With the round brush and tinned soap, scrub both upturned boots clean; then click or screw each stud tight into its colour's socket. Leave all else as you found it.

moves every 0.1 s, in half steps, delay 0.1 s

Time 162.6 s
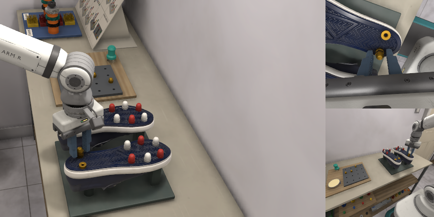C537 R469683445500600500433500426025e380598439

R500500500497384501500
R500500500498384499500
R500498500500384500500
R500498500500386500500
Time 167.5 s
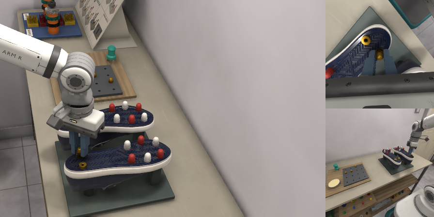C537 R469683444500600500410500544014e381598439

R500500500501572498500
R500498500501550498500
R500498500500540500500
R500498500500538500500
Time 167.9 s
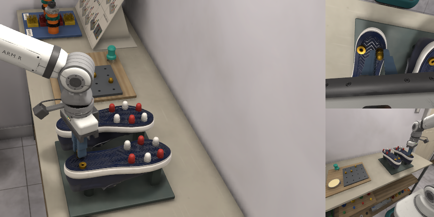C537 R469683444500600500446500584014e380598439

R500498500500538500500
R500498500501530498500
hold
hold
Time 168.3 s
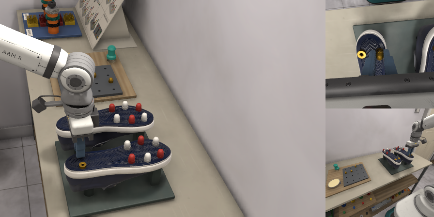C537 R469683444500600500469500595014e380598439

R500498500500500500500
hold
hold
R500498500500500500511
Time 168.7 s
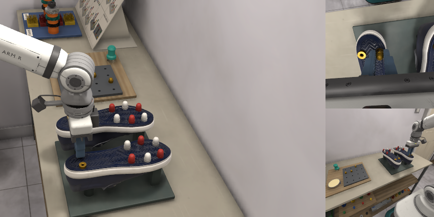C537 R469683444500600500470500596014e380598439

hold
hold
hold
R500500500500492500500
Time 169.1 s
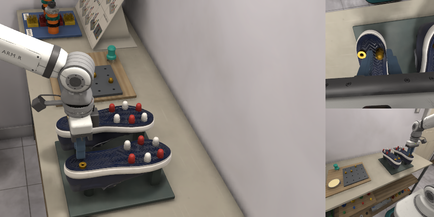C537 R469683444500600500470500596025e380598439

R500500500500454500500
R500500500500414500500
R500500500500390500500
R500500500500386500500
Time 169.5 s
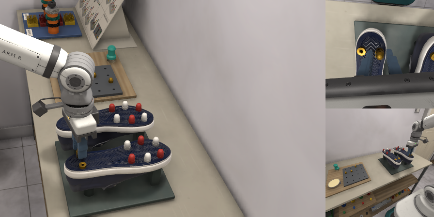C537 R469683444500600500444500583025e380598439

R500500500500384500500
R500500500500384500500
R500500500500384500500
R500500500498386499500
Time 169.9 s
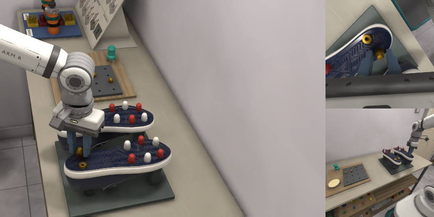C537 R469683445500600500401500517025e380598439

R500500500498386499500
R500500500499384502500
R500500500499384502500
R500500500499384502500
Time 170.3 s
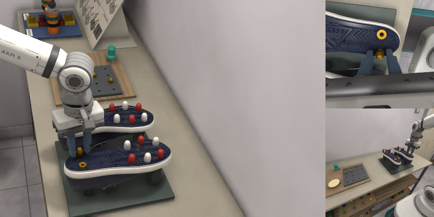C537 R469683445500600500419500441025e380598439

R500500500500384500500
R500500500500384500500
R500500500500386500500
R500498500500386500500
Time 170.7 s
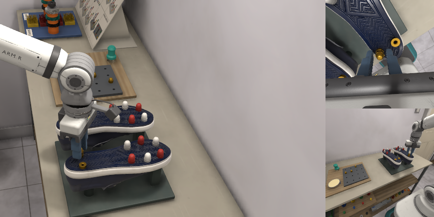C537 R469683445500600500487500401025e380598439

R500498500500384500500
R500500500498384499500
R500500500498384499500
R500500500499386502500
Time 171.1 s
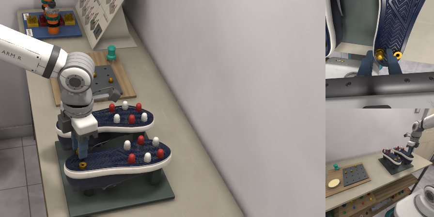C537 R469683445500600500562500422025e380598439

R500500500499386502500
R500500500500384500500
R500500500500384500500
R500500500500384500500
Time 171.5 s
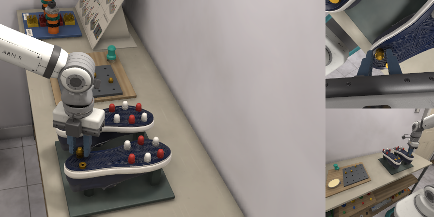C537 R469683445500600500600500491025e381598439

R500500500498384499500
R500498500500392500500
R500498500500430500500
R500500500500472500500
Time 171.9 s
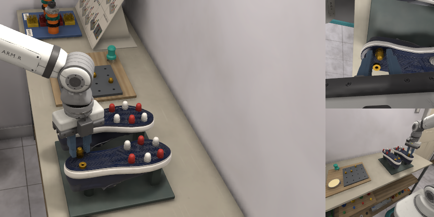C537 R469683445500600500576500564025e380598439

hold
R500500500500500500500
hold
hold
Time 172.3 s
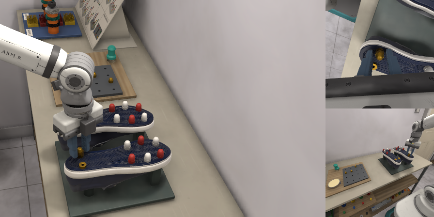C537 R469683445500600500568500574025e380598439

R500500500500500500474
hold
hold
hold
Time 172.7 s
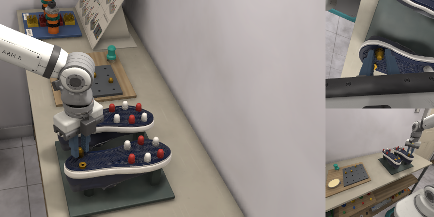C537 R469683445500600500568500574016e381598439

hold
hold
R500500500500524500500
R500500500500568500500
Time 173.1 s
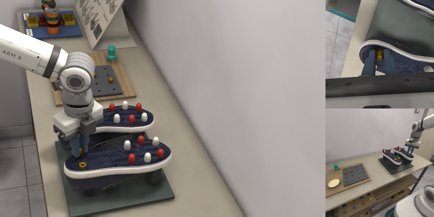C537 R469683445500600500568500573014e381598439

R500500500500602500500
R500500500500614500500
R500500500500614500500
R500500500500614500500
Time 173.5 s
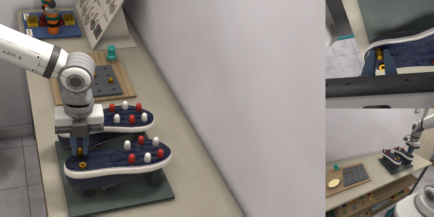C537 R469683445500600500599500513014e381598439

R500500500501616498500
R500500500501616498500
R500500500500616500500
R500500500500616500500
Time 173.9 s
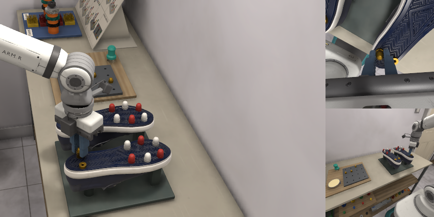C537 R469683445500600500578500438014e381598439

R500500500501616498500
R500500500501614498500
R500500500500614500500
R500500500500616500500
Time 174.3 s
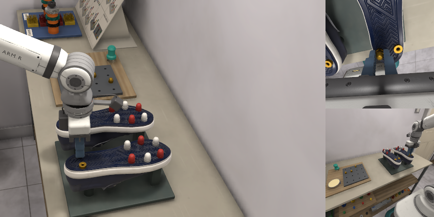C537 R469683444500600500510500400014e381598439

R500500500501600498500
R500500500501570498500
R500500500500548500500
R500500500500540500500
